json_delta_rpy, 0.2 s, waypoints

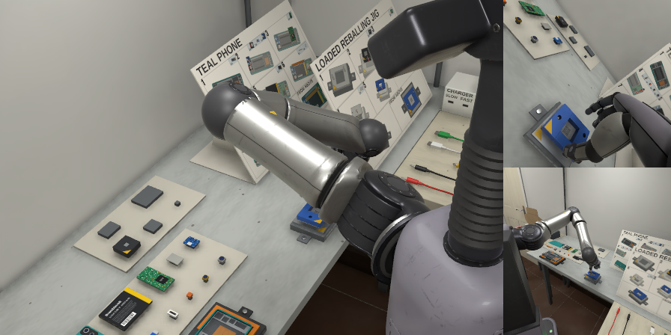R 1 -478 71, 0 0 -100, 56 -83 0, 37, tips 12 5 104, 12 74 105, 5 37 63, -8 34 55. Base. Camera 454 375 900, -27 -74 -61, -92 38 -6

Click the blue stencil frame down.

{"arm": {"position": {"x": -6.1, "y": 9.5, "z": 34.1}, "rotation": {"roll": 0.1, "pitch": -0.1, "yaw": 0.0}, "grip": 0.50, "thumb": {"thumb_x": 0.1, "thumb_y": -2.2, "thumb_z": -0.2}, "index": {"index_x": 0.1, "index_y": 1.5, "index_z": -0.1}, "middle": {"middle_x": 0.0, "middle_y": 0.0, "middle_z": 0.1}, "ring": {"ring_x": 0.0, "ring_y": -0.2, "ring_z": 0.5}}, "base": {"forward": 0.1, "left": 0.1, "turn_left": 0.0}}
